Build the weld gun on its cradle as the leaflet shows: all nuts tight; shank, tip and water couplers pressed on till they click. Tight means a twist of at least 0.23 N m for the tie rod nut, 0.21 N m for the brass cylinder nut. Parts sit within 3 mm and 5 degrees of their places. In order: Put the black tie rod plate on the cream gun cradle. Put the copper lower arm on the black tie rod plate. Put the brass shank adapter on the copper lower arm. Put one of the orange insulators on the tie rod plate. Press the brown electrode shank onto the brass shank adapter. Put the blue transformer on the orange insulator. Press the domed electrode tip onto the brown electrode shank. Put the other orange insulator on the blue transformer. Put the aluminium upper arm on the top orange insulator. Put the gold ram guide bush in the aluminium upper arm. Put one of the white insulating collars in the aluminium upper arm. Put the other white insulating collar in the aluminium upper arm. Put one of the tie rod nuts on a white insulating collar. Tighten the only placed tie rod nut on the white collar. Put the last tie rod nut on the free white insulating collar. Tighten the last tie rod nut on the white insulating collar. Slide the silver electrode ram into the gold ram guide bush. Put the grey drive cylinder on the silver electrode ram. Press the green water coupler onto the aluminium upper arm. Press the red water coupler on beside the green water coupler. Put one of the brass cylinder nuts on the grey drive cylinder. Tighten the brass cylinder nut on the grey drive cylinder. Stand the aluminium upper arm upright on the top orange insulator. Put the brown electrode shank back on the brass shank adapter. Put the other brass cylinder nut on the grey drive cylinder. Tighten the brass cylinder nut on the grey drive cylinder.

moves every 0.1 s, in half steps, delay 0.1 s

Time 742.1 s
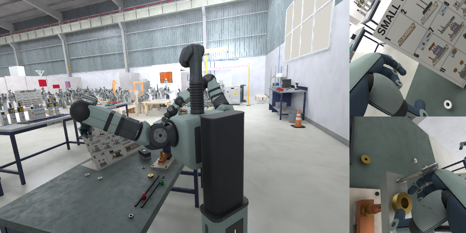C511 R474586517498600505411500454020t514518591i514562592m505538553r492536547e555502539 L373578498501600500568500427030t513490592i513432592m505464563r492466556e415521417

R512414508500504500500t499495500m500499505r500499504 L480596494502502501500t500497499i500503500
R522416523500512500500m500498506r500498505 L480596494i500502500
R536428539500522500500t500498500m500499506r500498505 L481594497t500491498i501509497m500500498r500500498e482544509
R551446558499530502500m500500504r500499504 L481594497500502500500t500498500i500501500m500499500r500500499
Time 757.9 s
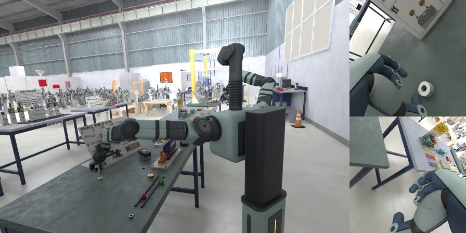C511 R600550620500600500466500594026t513513591i513566591m505537562r492534555e652513549 L388621481500600500584500446023t513485591i514437591m505463562r492466556e456544423

hold
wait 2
L504498500
hold
hold
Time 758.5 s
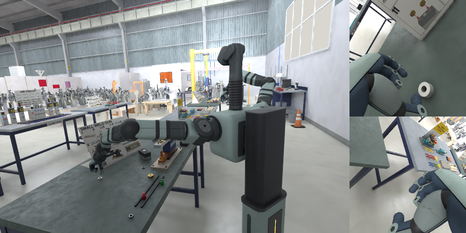C511 R600550620500600500466500594026t513513591i513566591m505537562r492534555e652513549 L388621481500600500584500446023t513485591i514437591m505463562r492466556e456544423

hold
L507516499
L509532500498500499500
L505530498
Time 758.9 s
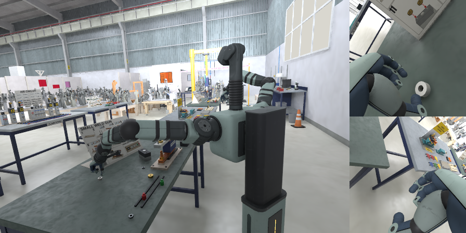C511 R600550620500600500466500594026t513513591i513566591m505537562r492534555e652513549 L389623481500600500584500446023t513485591i514437591m505463562r492466556e456544423

L503520499
L503518499
L503518499t500498500i500502500
L503512499t501495500i501505500
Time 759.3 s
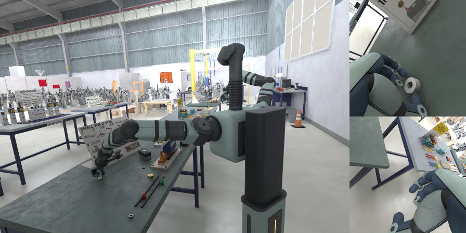C511 R600550620500600500466500594026t513513591i513566591m505537562r492534555e652513549 L389629481500600499584500446022t513485591i514437591m505463562r492466556e455545426

hold
Li500505500
Lt500498500i500505500
Lt500498500i500505500
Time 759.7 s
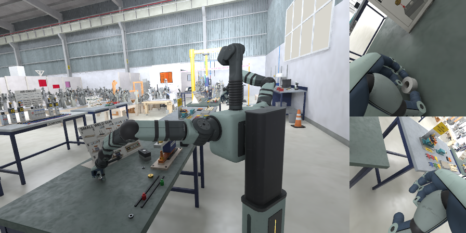C511 R600550620500600500466500594026t513513591i513566591m505537562r492534555e652513549 L389630481500600500584500446015t514480591i514443591m505463562r492466556e455546426

Lt500498500i500505500
Lt500497500i500505500
Lt500500499i500501499
Lt500497498i500503498m500500499r500500498
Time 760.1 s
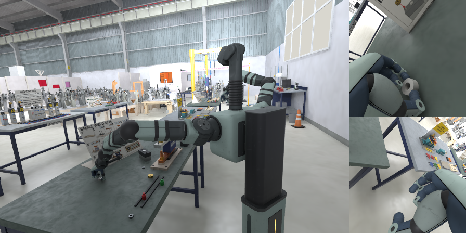C511 R600550620500600500466500594026t513513591i513566591m505537562r492534555e652513549 L389630481500600500584500446011t514478591i515447592m505463562r492466556e455546426

Lt501494498i501505497m500500497
Lr500500497
Lt500494498i501507497m500500497
Lt500494498m500500497r500500498
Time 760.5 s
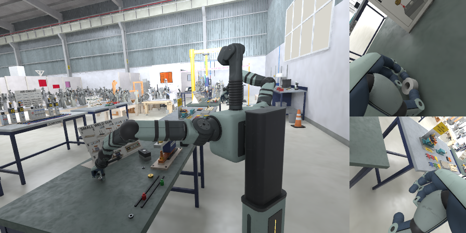C511 R600550620500600500466500594026t513513591i513566591m505537562r492534555e652513549 L389630481500600500584500446010t514477591i515447591m505463559r492466553e455546426

L501488498r500500498
L503476499m500500497r500500498
L506466501
L511460506m500500498r500500498
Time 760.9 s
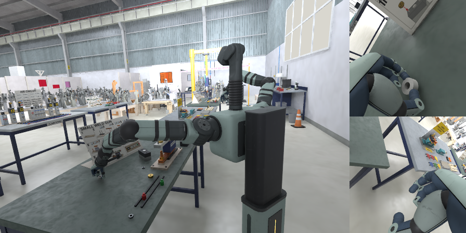C511 R600551620500600500466500594026t513513591i513566591m505537562r492534555e652513549 L389627481500600500584500446010t514477591i515447591m505463556r492466551e455545425

L523456516500504500500m500500498r500500498e505496487
L538454526500506500500e506494485
L556452540500508500500
L568450551500510500500m500499499r500499499
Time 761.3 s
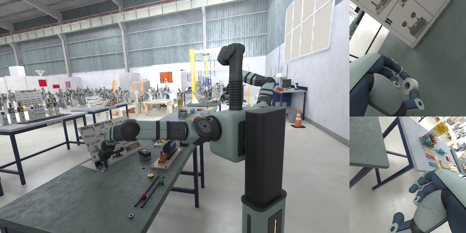C511 R600550620500600500466500594026t513513591i513566591m505537562r492534555e652513549 L395618486500600500583500444010t514477591i515447591m505463554r492466549e456544422

L576452557500510500500
L577452560500512500500
L577452560500512500500
L578450558500512500500r499499499
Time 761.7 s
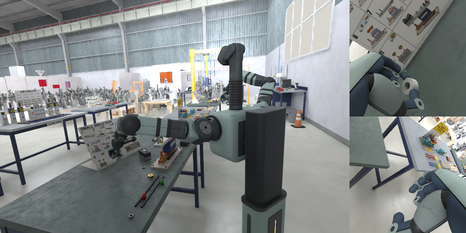C511 R600551620500600500466500594026t513513591i513566591m505537562r492534555e652513549 L411607499500600500578500437010t514477591i515447591m505462553r492465548e457539423

L578450558498512499500
L576452557498512499500
L576454557501510498500
L577456560501510498500
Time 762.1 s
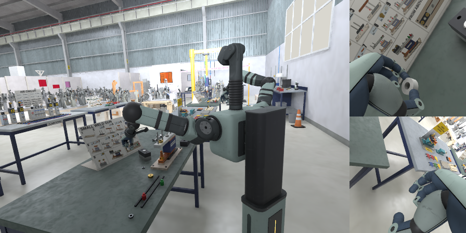C511 R601551620500600500466500594026t513513591i513566591m505537562r492534555e652513549 L428597512499600499572500431010t514477591i515447591m505462553r491465547e459528430

L579460561500512500500e514460555
L581466562500514500500
L581470562501514498500
L581470562500512500500
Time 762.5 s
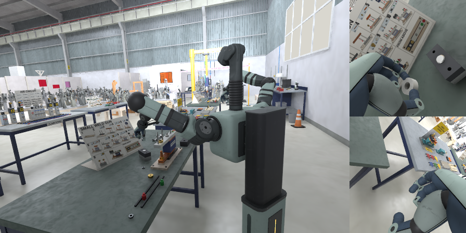C511 R601551620500600500466500594026t513513591i513566591m505537562r492534555e652513549 L445589526500600499565500424010t514477591i515447591m505462553r491465547e462519441

L581472562500512500500
L582472563500512500500
L582470563501512498500
L581472562501512498500
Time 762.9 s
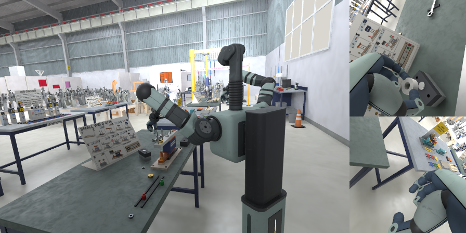C511 R601551620500600500466500594026t513513591i513566591m505537562r492534555e652513549 L463583541500600499558500419010t514477591i515447591m505462553r491465547e469510455

L580474564500512500500e536484566
L579480561500514500500
L569494554502512501500
L557506543502508501500
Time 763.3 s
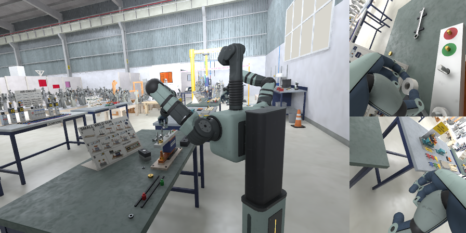C511 R601551620500600500466500594026t513513591i513566591m505537562r492534555e652513549 L480578555500600499550499413010t514477591i515447591m505462553r491465547e477506469

L539516529500506500500
L523522516501504498500
L509516505
L501504498
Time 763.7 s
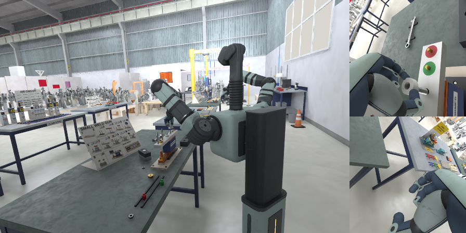C511 R601551620500600500466500594026t513513591i513566591m505537562r492534555e652513549 L488582561500600499547499412010t514477591i515447591m505462553r491465547e482506477

hold
hold
hold
hold
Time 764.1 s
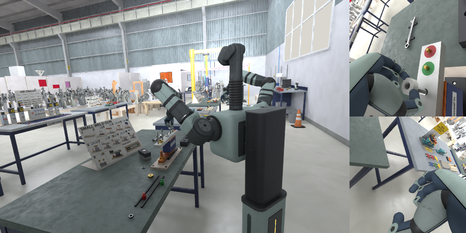C511 R601551620500600500466500594026t513513591i513566591m505537562r492534555e652513549 L488582561500600500547500412010t514477591i515447591m505462553r491465547e482506478

L497500496
L496500495
hold
hold
hold
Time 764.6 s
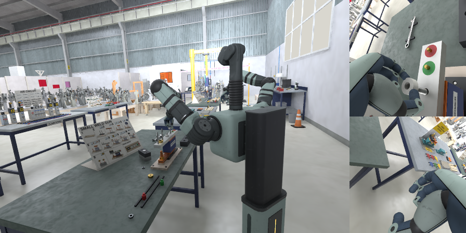C511 R601551620500600500466500594026t513513591i513566591m505537562r492534555e652513549 L488583561500600500547500412010t514477591i515447591m505462553r491465547e482507478

L500504496
L501508494
L500510496
L500510496
L500510496
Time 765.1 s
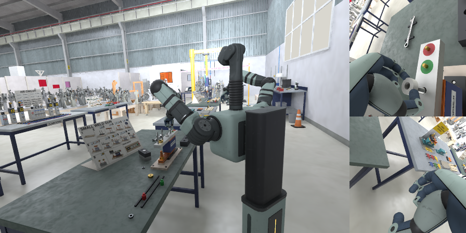C511 R601551620500600500466500594026t513513591i513566591m505537562r492534555e652513549 L488584561500600500547500412010t514477591i515447591m505462553r491465547e482507478

L499508497
hold
hold
hold
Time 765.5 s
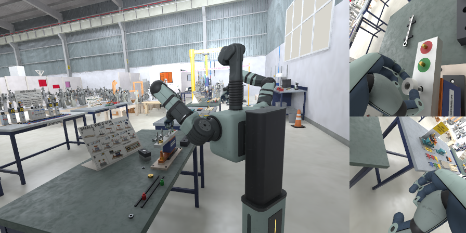C511 R601551620500600500466500594026t513513591i513566591m505537562r492534555e652513549 L488586560500600500547500412010t514477591i515447591m505462553r491465547e481508478

L499510497
L500522496
L500524496
L499520497
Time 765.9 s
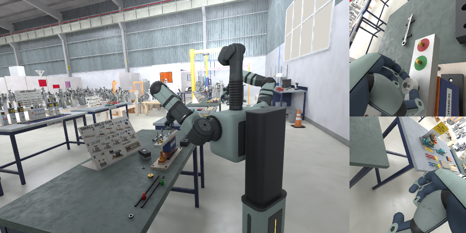C511 R601551620500600500466500594026t513513591i513566591m505537562r492534555e652513549 L488589560500600500547500412010t514477591i515447591m505462553r491465547e481509479

L499510497
hold
hold
hold
Lt500497498i500503499
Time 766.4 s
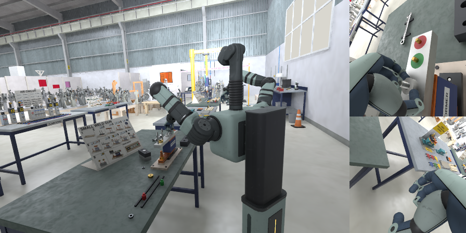C511 R601551620500600500466500594026t513513591i513566591m505537562r492534555e652513549 L488591560500600500547500412010t514477591i515447591m505462553r491465547e480510480

Lt500501500i500501500
L499498497502502501500i500499500
hold
Lt500501500i500499500
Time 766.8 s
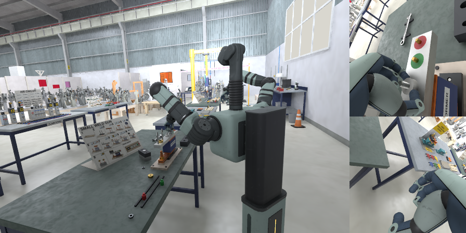C511 R601551620500600500466500594026t513513591i513566591m505537562r492534555e652513549 L488591560500600500546500411012t514478591i515445592m505462553r491465547e480510480

L499494497t500502500i500499500
L500474496t499506500i499495499
L500452496500498500500t500502500i500498500m500501503r500501502
L493444487500500500500t500501500i500497500m500501506r500501504
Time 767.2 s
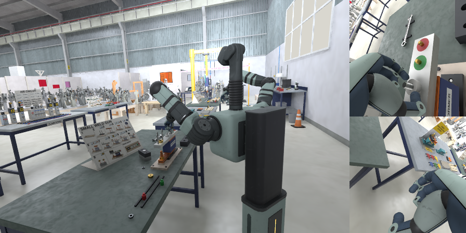C511 R601551620500600500466500594026t513513591i513566591m505537562r492534555e652513549 L488587560500600500546500411018t514482591i514442591m505462553r491465547e481509479

L484446478m500501506r500500505
L467454458500506500500t500499500m500500505r501501505
L454460440500508500500m500500504r501501504e464498430
L443462428500510500500r500501503e458506415
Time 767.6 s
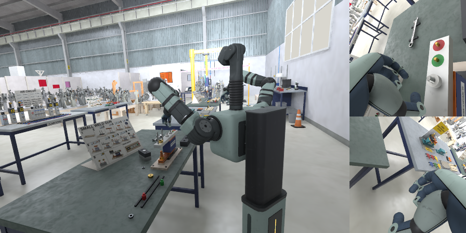C511 R601551620500600500466500594026t513513591i513566591m505537562r492534555e652513549 L483577554500600500544500410017t514482591i514440591m505463560r492466553e480504470

L437462422500512500500e462510408
L440472424498510499500e468516414
L445488431498510499500e471524426
L451516439499510502500e468536436
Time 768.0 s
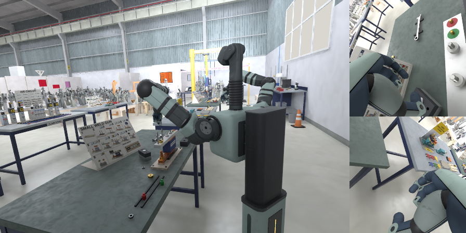C511 R601550620500600500466500594026t513513591i513566591m505537562r492534555e652513549 L470570538500600500537500407017t514481591i514440591m505463562r491467555e471506450

L453542442499508502500
L452562441500508500500
L451570439500508500500
L452574439500508500500
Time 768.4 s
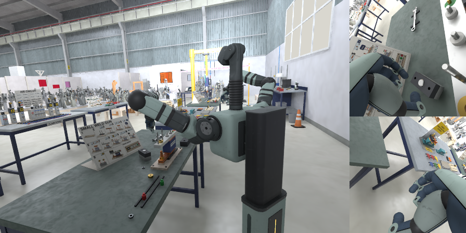C511 R601551620500600500466500594026t513513591i513566591m505537562r492534555e652513549 L459580526500600500530500405017t514481591i514440591m505463562r491467555e464516436

L455578443500508500500
L461586453500506500500
L469594464500504500500
L477600470500504500500
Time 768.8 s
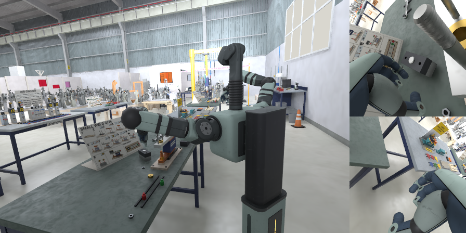C511 R601550620500600500466500594026t513513591i513566591m505537562r492534555e652513549 L450598515500600500525500403017t514481591i514440591m505463562r491467555e459532424

L480598474500504500500
L482584477
L487564482501502503500
L495536488
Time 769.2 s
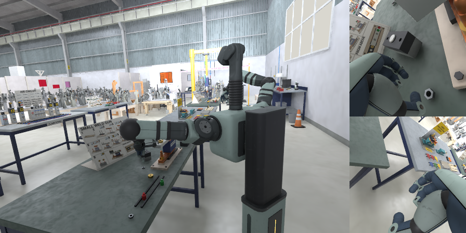C511 R600551620500600500466500594026t513513591i513566591m505537562r492534555e652513549 L445618509500600500523500403017t514481591i514440591m505463562r491467555e457543421

L500510496500500500500
hold
hold
L501498498
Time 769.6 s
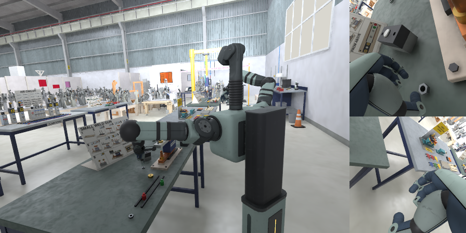C511 R601551620500600500466500594026t513513591i513566591m505537562r492534555e652513549 L445621509500600500522500402017t514481591i514440591m505463562r491467555e457545421

hold
hold
L503498499
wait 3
L502504496500512500500
L502510496500524500500
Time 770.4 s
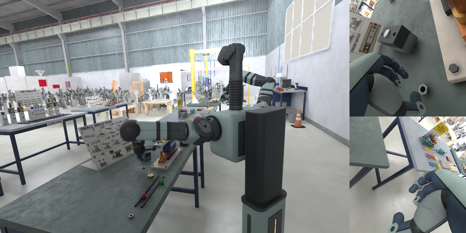C511 R601551620500600500466500594026t513513591i513566591m505537562r492534555e652513549 L445621509500600500522500402017t514481591i514440591m505463562r491467555e457545421

L501512498500526500500
L501512498502526501500
L504512497502528501500e496504512
L504512497500526500500
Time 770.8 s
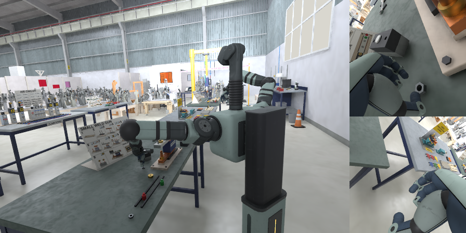C511 R600551620500600500466500594026t513513591i513566591m505537562r492534555e652513549 L445624509500600500504500400017t514481591i514440591m505463562r491467555e456544422

L501512498500516500500
L501514498
L501518498
L501518498t500498499i500502500
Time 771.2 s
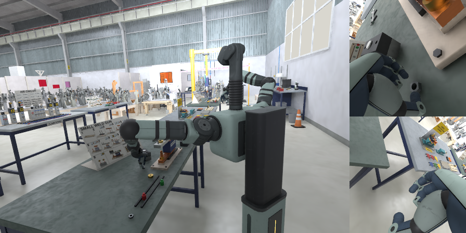C511 R600551620500600500466500594026t513513591i513566591m505537562r492534555e652513549 L445627509500600500491500400017t514481591i514440591m505463562r491467555e455545425

L501512498t500495499i500505500
L501504498
Li500505500
Li501505500
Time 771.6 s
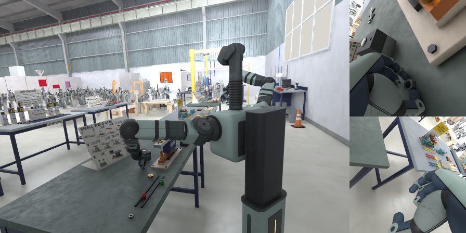C511 R600551620500600500466500594026t513513591i513566591m505537562r492534555e652513549 L445630509500600500491500400011t514477590i514444591m505463562r491467555e455545426

Lt501498500i501505500
Lt501498500i501505500
Lt500501500i500501500
Lt500498499i500502498m500500499r500500499
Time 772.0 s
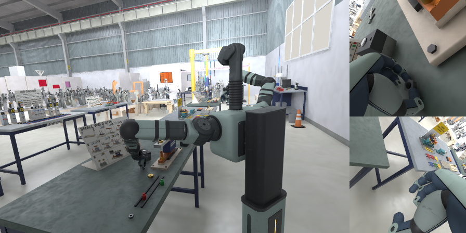C511 R601551620500600500466500594026t513513591i513566591m505537562r492534555e652513549 L445630509500600500491500400007t515476590i515449592m505463562r491467555e455545426

Lt500495498i500504497m500500497r500500497
hold
Lt500494498i501506498m500500497r500500498
Lm500500497r500500498
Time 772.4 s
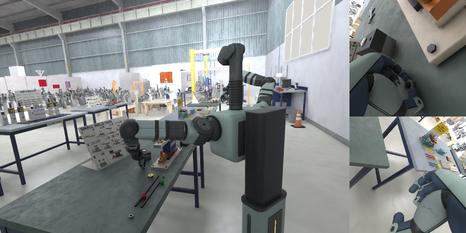C511 R600551620500600500466500594026t513513591i513566591m505537562r492534555e652513549 L445630508500600500491500400006t515475590i515449591m505463560r491466553e455545426

Lr500500498
L501490498m500500497r500500498
L501478498
L503468499500498500500m500500498r500499498
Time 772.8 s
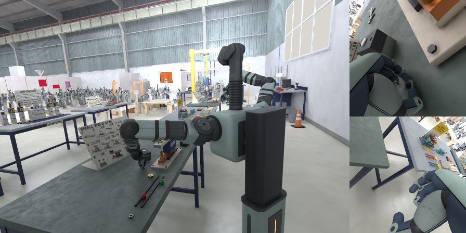C511 R601551620500600500466500594026t513513591i513566591m505537562r492534555e652513549 L445630508500600500491500400006t514475590i515449592m505463556r491466550e455545425

L503462499500496500500
L501450498500490500500i501507497m500499498r500499498
L500438500500482500500
L501426503500470500500
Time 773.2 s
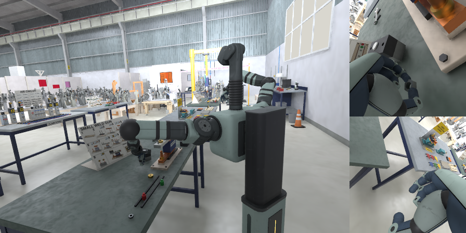C511 R600551620500600500466500594026t513513591i513566591m505537562r492534555e652513549 L445621509500600500495500400006t514475590i515449592m505463554r491465548e456544422

L501416503500460500500r500499499
L499404502498454499500e506474497
L499398502499452497500e504468509
L500398504500450500500e503456520
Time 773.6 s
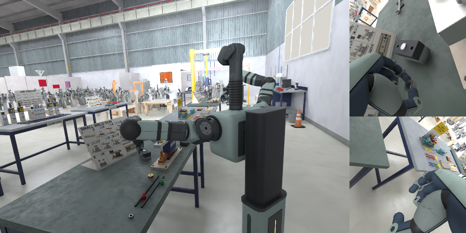C511 R600550620500600500466500594026t513513591i513566591m505537562r492534555e652513549 L444603509500600500523500403007t514475590i515449592m505462553r491464547e458541419

L500400504500450500500e507440531
L500402504500452500500e515426537
L500404504500454500500e522420541
L501412503498456499500e527420539
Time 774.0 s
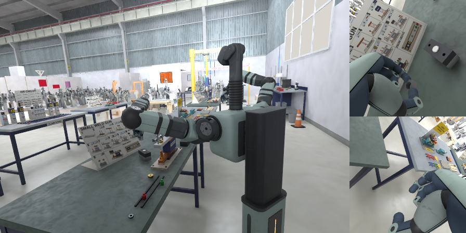C511 R600551620500600500466500594026t513513591i513566591m505537562r492534555e652513549 L444581511500600500557501418007t514475590i515449592m505462553r491464547e460530424

L502426501501462498500e531428536
L500454500500478500500
hold
L499500497
